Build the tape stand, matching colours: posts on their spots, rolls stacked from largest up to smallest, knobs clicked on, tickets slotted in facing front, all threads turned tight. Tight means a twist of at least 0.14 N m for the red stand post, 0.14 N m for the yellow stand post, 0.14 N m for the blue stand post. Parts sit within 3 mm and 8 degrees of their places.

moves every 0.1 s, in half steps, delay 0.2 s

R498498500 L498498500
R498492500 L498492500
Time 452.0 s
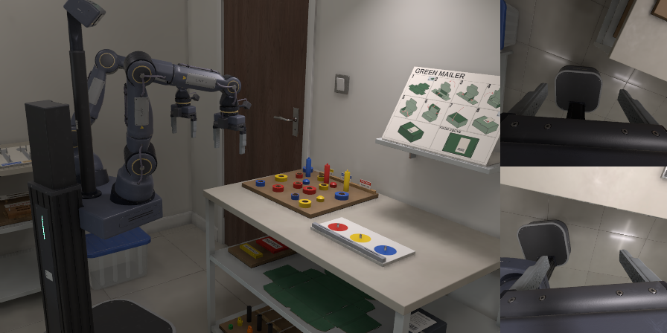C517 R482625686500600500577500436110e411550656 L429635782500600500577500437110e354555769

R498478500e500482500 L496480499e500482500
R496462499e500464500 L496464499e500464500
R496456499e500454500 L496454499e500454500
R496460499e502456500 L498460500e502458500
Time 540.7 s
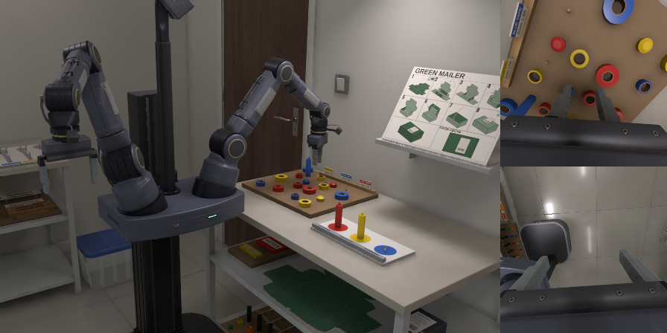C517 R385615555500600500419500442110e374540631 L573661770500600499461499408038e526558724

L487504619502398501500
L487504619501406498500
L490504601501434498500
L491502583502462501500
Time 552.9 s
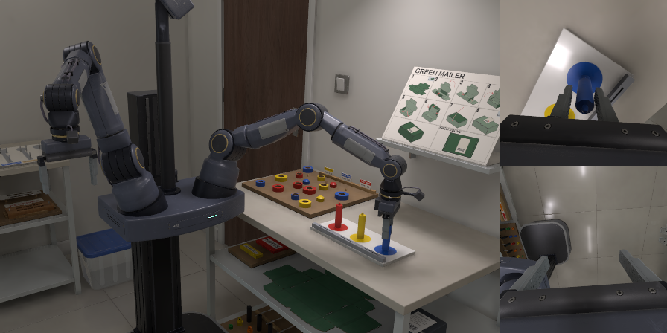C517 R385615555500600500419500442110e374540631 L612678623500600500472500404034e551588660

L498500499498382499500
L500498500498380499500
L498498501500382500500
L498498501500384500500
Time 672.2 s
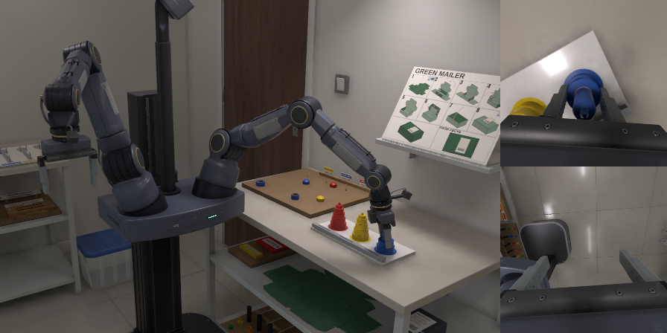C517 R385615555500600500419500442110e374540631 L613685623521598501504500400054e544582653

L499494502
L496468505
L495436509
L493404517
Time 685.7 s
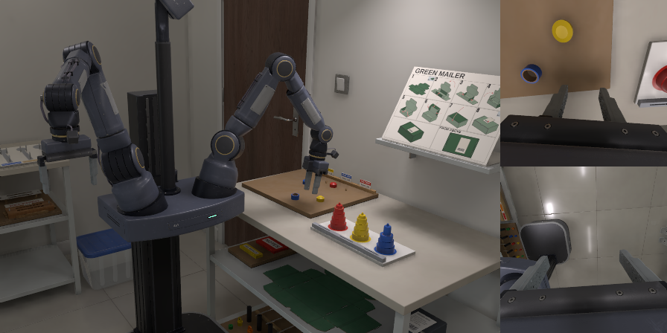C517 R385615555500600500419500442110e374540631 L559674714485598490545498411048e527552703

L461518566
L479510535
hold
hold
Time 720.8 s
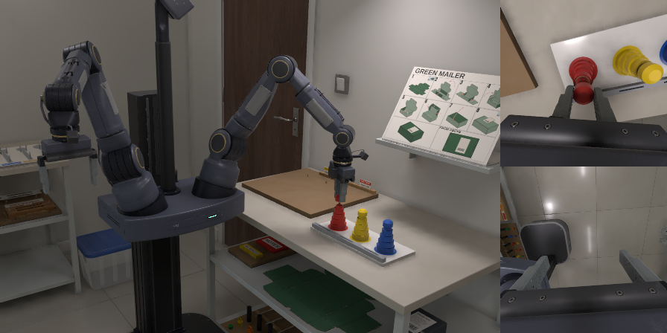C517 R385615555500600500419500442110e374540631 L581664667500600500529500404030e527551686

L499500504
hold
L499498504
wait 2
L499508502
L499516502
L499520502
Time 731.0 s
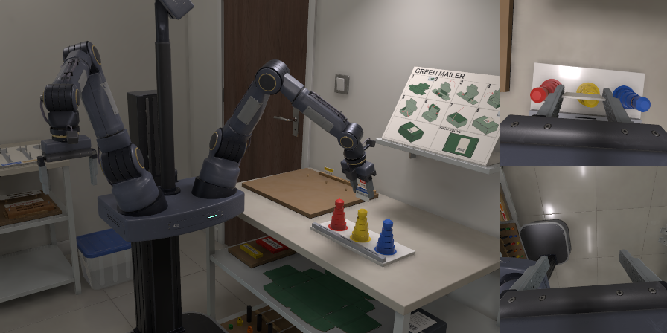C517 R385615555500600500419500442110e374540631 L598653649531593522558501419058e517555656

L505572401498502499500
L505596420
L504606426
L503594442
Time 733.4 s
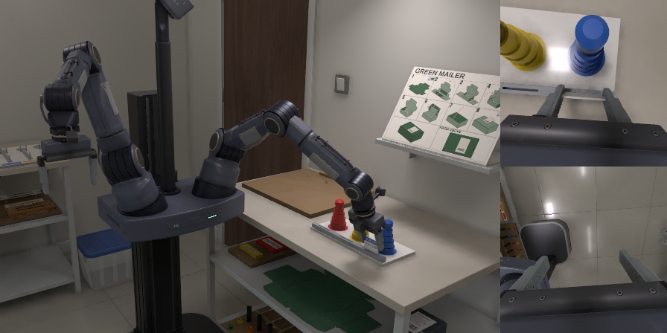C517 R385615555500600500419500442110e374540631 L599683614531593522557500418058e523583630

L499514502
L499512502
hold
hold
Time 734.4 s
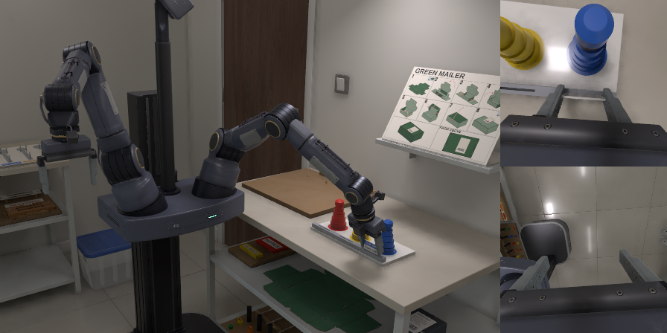C517 R384615555500600500419500442110e374540631 L599686614531593522558500418058e524585629

hold
L499480502
L501450504
L501418511
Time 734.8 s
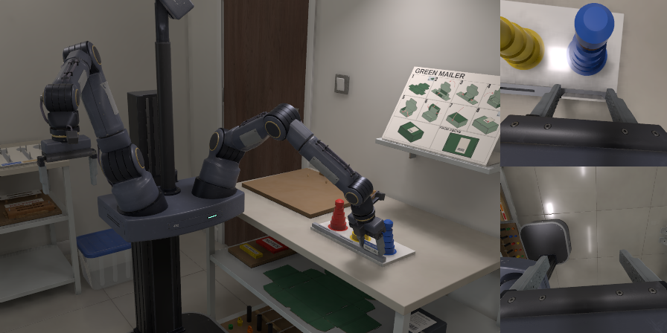C517 R385615555500600500419500442110e374540631 L599686614531593522558500418069e524586629

L499394523
L497398551500500500504
L497416587
L496442618
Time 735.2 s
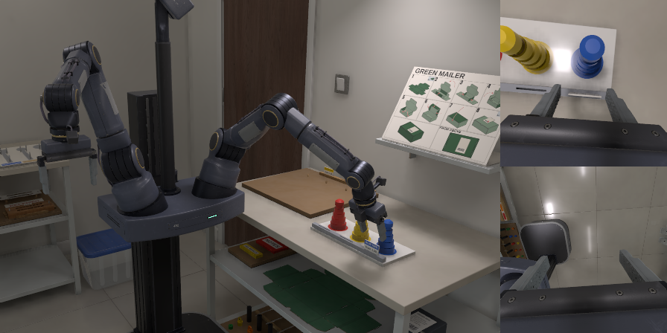C517 R385615555500600500419500442110e374540631 L599671616531593521558500418069e521576634

L496470630499500502500
L494488636499500504500
L495498641
L493504640499500502500
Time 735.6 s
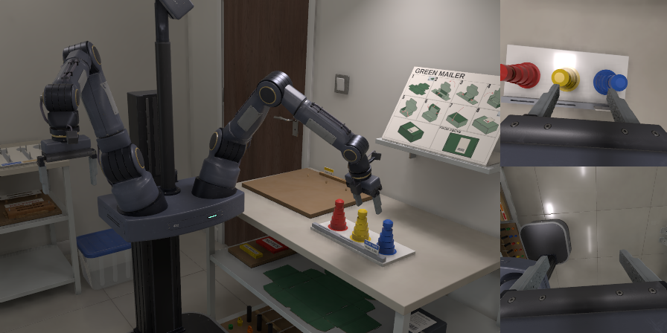C517 R384615555500600500419500442110e374540631 L599659637531593521558499418073e519561647

L494510638499500502500
L493514640499500504500
L495516639
L495516639498500501500
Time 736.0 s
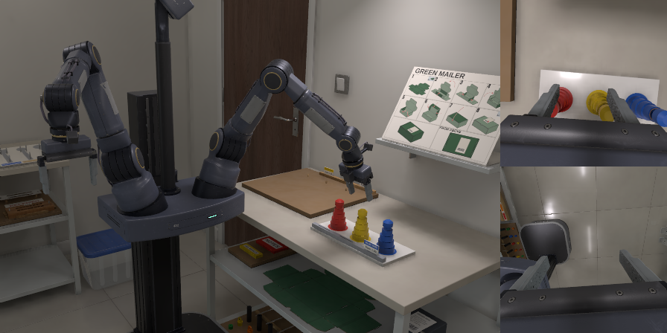C517 R385615555500600500419500442110e374540631 L598659665529593520557500418073e522554662

L493516640498500501500
L492514638499500504500
L494514636499500504500
L494514638
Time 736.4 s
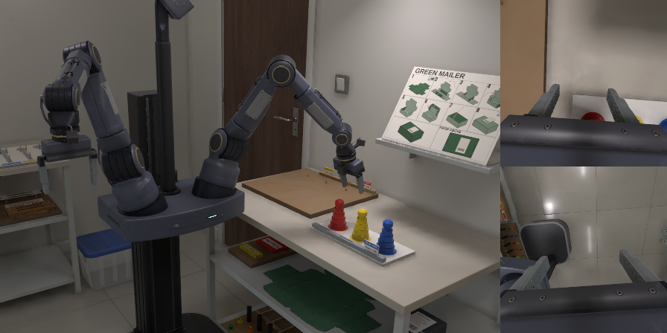C517 R385615555500600500419500442110e374540631 L597663694528594519557499418073e526552678

L494516638498500501500
L493516640
L493516640499498502500
L492516638499498504500
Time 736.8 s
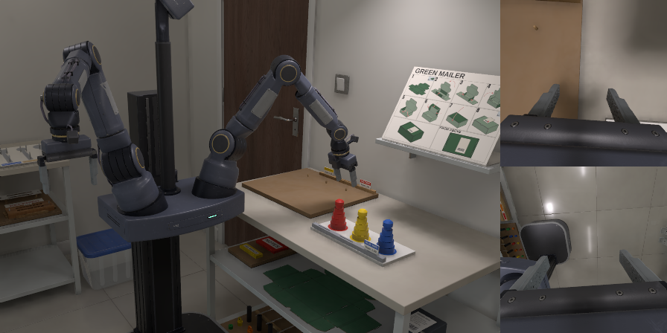C517 R385615555500600500419500442110e374540631 L597666722526595518557500418073e531554694

L491516639
L492516644498500501500
L492516638498500501500
L491514639499500502500
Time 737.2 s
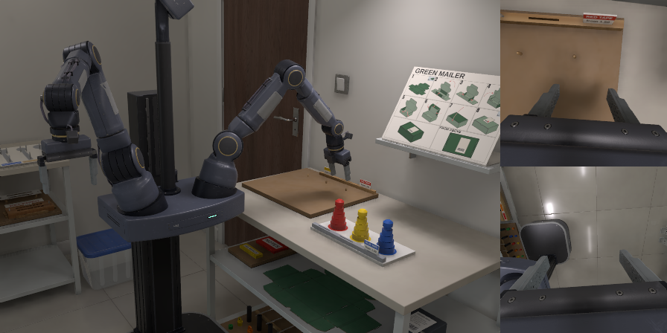C517 R385615555500600500419500442110e374540631 L596670750524596517558500418073e536560708

L491514639499500502500
L492514636499500502500
L493516634499500502500
L493514619
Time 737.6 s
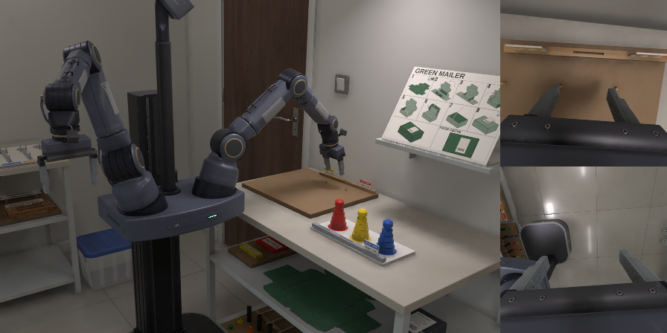C517 R385615555500600500419500442110e374540631 L595673778522596516558500418073e540570723

L494510594500500500500
L497504560
L498500529
hold
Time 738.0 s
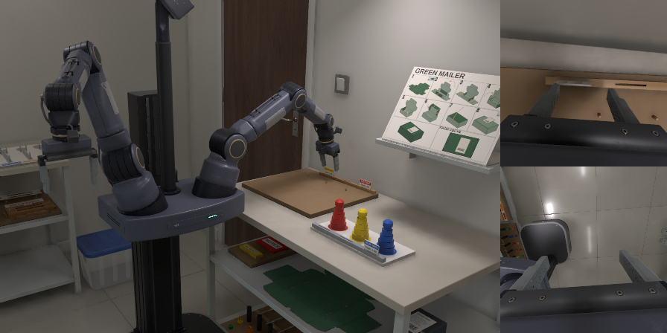C517 R385615555500600500419500442110e374540631 L595676803521597515557500418073e541584738

hold
hold
hold
hold
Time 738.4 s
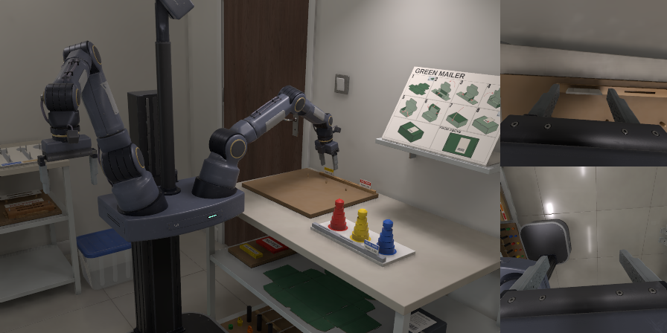C517 R385615555500600500419500442110e374540631 L595676806521597515558500418073e541587740

L499498498
hold
L499498498
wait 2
L500516500500496500500
L500532500500494500500
L500538500
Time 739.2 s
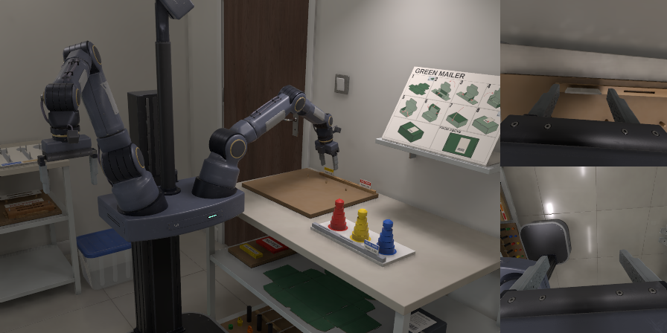C517 R385615555500600500419500442110e374540631 L595677806521597515558500418073e541587740

L500528500501498498477
L498518499
hold
L498498499500500500500
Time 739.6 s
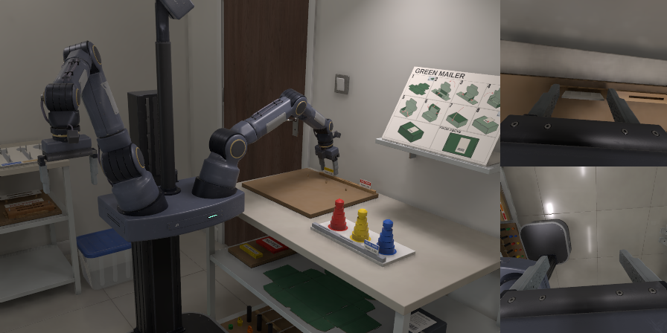C517 R385615555500600500419500442110e374540631 L595684806521597516560500420073e542591741

hold
hold
hold
hold
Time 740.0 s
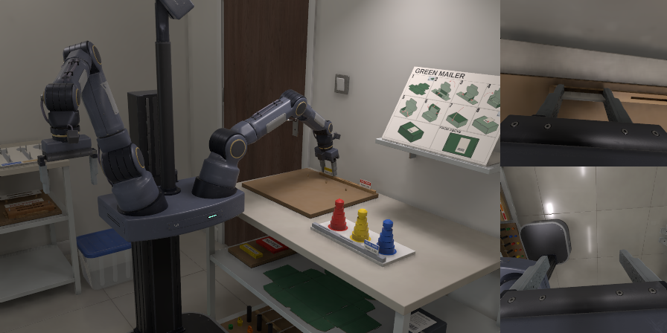C517 R385615555500600500419500442110e374540631 L595684806521597516560500420059e542591741

L499492498
L499468498
L499440491
L497424474
L494430450
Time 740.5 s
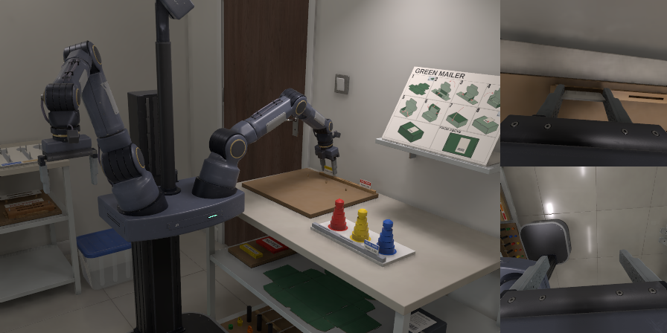C517 R385615555500600500419500442110e374540631 L595681806521596516560500420059e542590740

L494450417
L493466387
L493480372
L491482370
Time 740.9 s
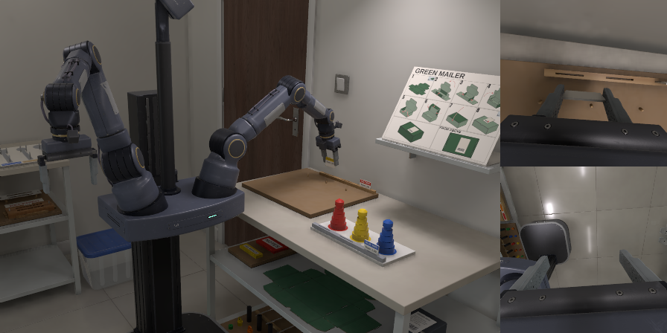C517 R385615555500600500419500442110e374540631 L594668793521596516560500420059e539576732

L491484372
L490484367499502502500
L491484365
L492482368
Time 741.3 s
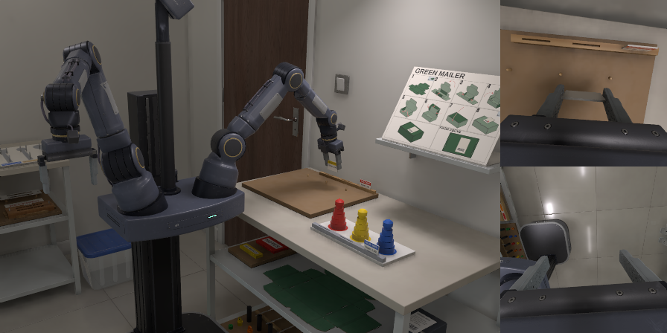C517 R385615555500600500419500442110e374540631 L592665763521596516560500420059e533559714

L492482368
L492484370
L492484368
L491484370500502500500
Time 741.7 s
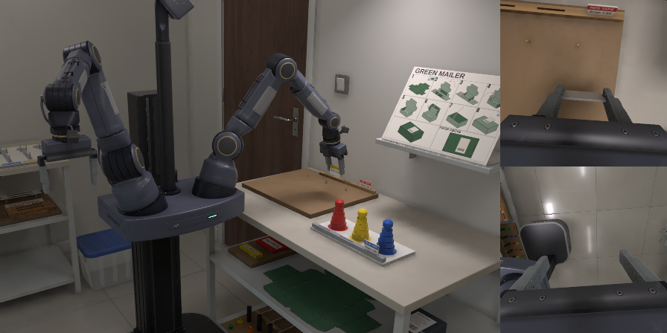C517 R385615555500600500419500442110e374540631 L590662739521597516559500420059e528553706

L493482366
L492484368
L492484368
L491484370
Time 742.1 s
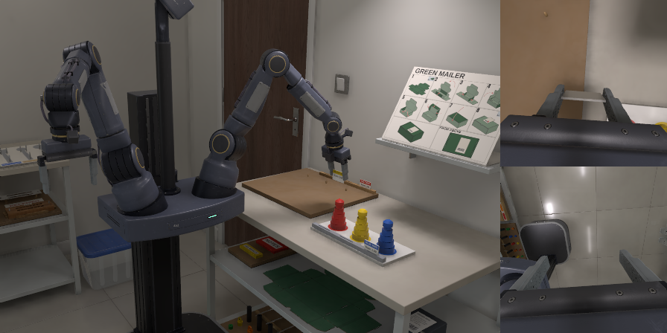C517 R385615555500600500419500442110e374540631 L588659712521597516558501419059e521548699

L492484368
L492484370
L491484370
L492484368499502498500
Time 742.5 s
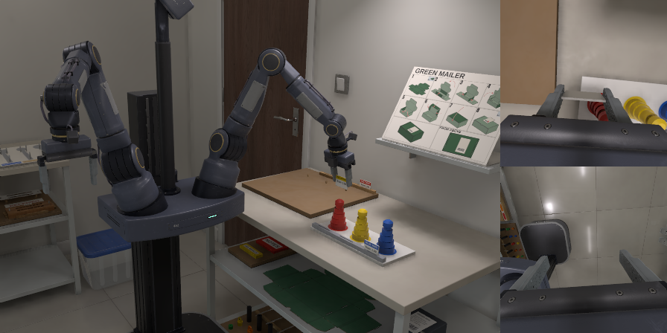C517 R385615555500600500419500442110e374540631 L586656686521597516559501419059e519546692

L492492374
L492506383
L492538395
L495572415
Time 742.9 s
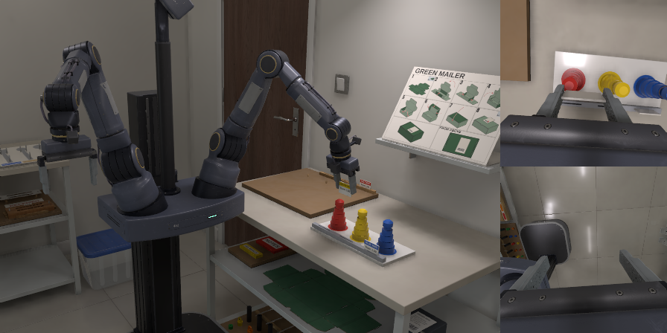C517 R385615555500600500419500442110e374540631 L585654659522596515558500419059e519547681

L496596432
L495604442
L497590455
L497570468
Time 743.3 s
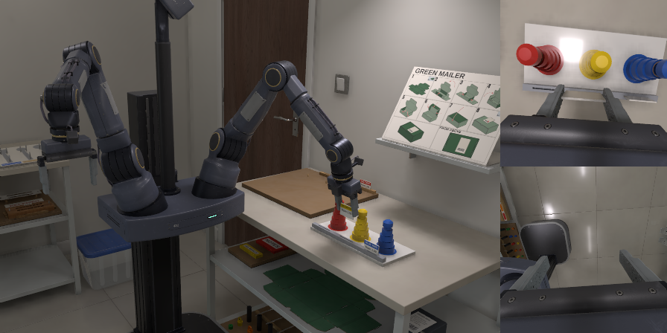C517 R385615555500600500419500442110e374540631 L583669642521596516558500419059e524555664

L498534485
L497510497
hold
L499498502
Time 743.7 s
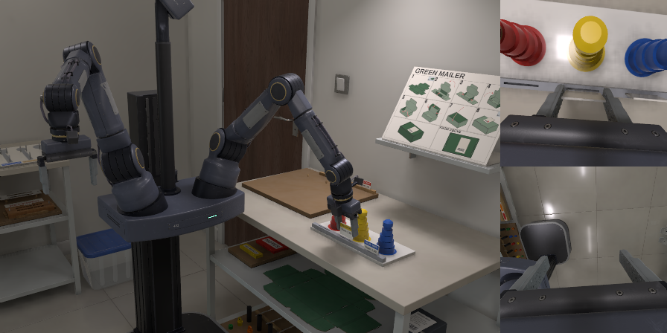C517 R385615555500600500419500442110e374540631 L583681636522596515558500419059e528564653

hold
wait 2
L501498504
hold
hold
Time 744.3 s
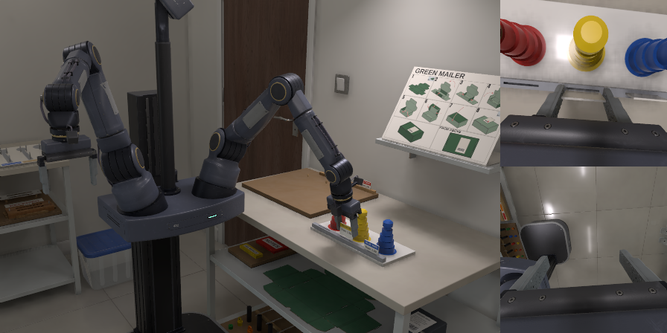C517 R385615555500600500419500442110e374540631 L583681636522596515558500418059e528564653

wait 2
L499502502499500502500
L499506502
L501508504499502502500
L499510502
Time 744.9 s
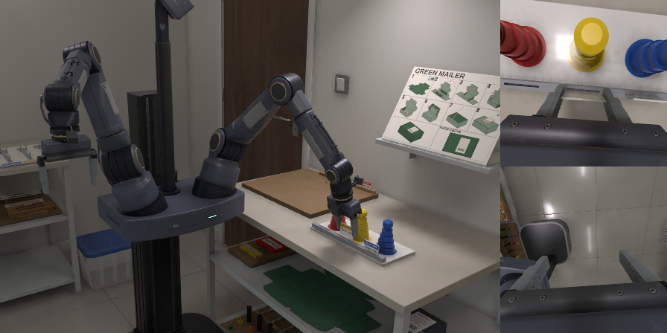C517 R385615555500600500419500442110e374540631 L583681636521597515558500419059e529564653

L499510502
L498510499
L500510500
L499512502
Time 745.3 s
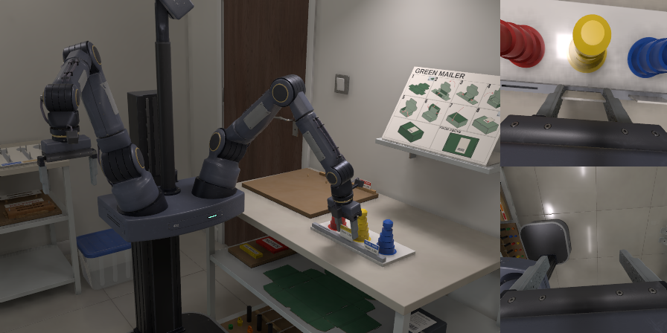C517 R385615555500600500419500442110e374540631 L583683636520597515557500418059e530565653

L499512502
L498508501
hold
hold
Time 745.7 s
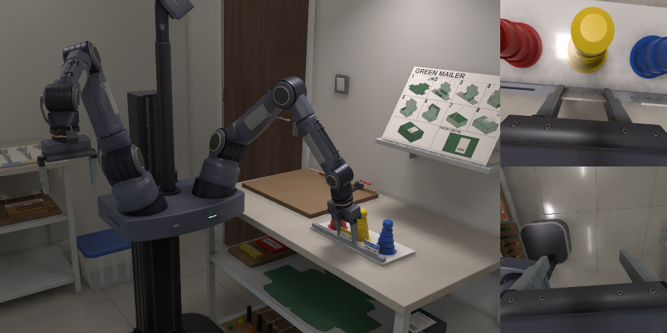C517 R385615555500600500419500442110e374540631 L583686636520597515557500418059e531567652

L499500502500500500511
hold
hold
hold
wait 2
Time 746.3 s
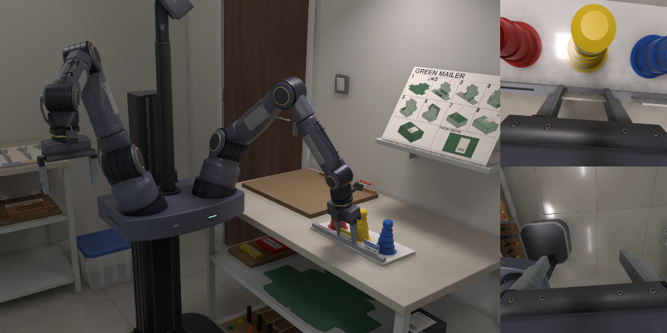C517 R385615555500600500419500442110e374540631 L583686636521597515557500418062e530567651

L499494502
L499468504
L500434508
L502402521e476446559
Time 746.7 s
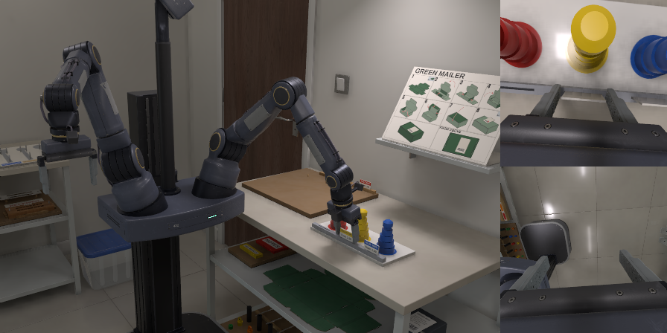C517 R385615555500600500419500442110e374540631 L583686636521597515557500418070e531567651

L507388540500500500504
L514398571
L518422598
L524458620
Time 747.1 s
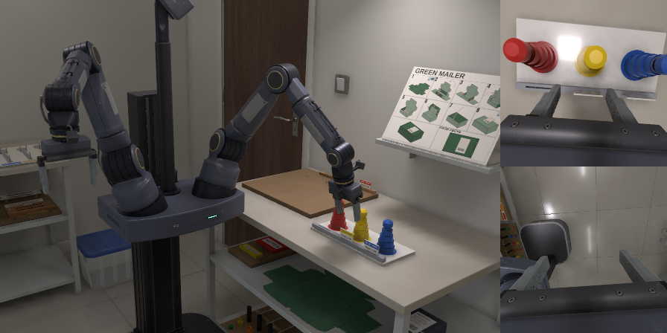C517 R385615555500600500419500442110e374541631 L584666642521597514557500418070e526557662

L527486632
L528508636
L530516635
L531520631
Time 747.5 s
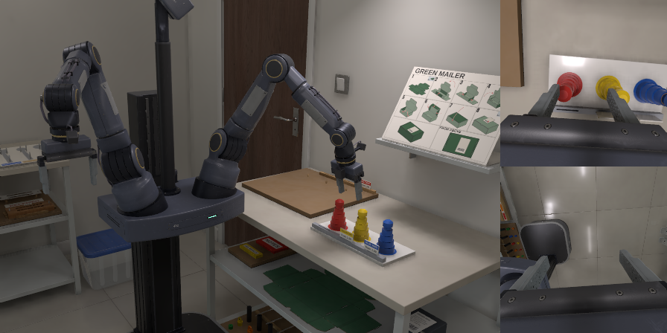C517 R385615555500600500419500442110e374541631 L590659666521597514557500418074e523550679

L535522632
L536522628
L539522625
L545522629
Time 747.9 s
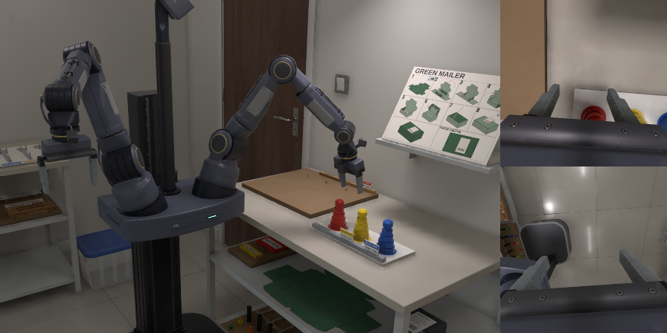C517 R385615555500600500419500442110e374541631 L597663693521597514557500418074e528552688

L547522627
L548524625
L551524626
L553522623
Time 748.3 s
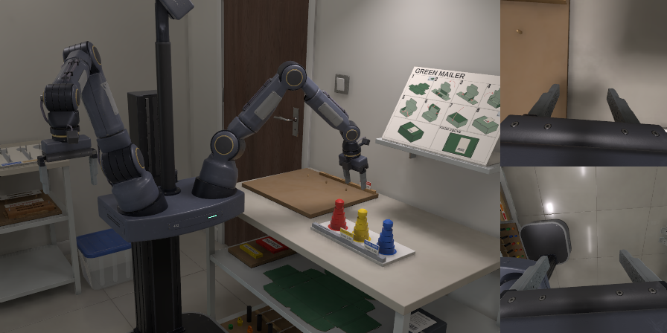C517 R385615555500600500419500442110e374541631 L608669722521597515557500418074e539561700

L556522624
L557522622
L554520612
L545516593
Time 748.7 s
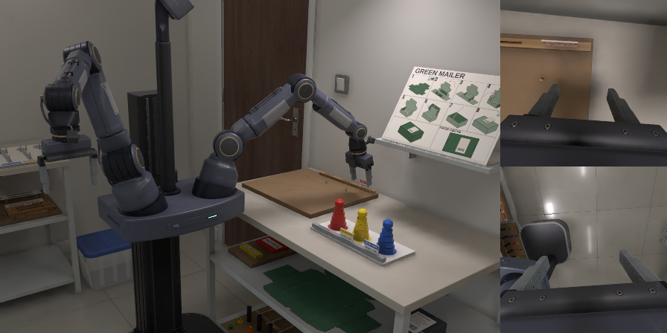C517 R385615555500600500419500442110e374541631 L619673744521597514557500418074e546571708

L533512569
L518504537
hold
hold
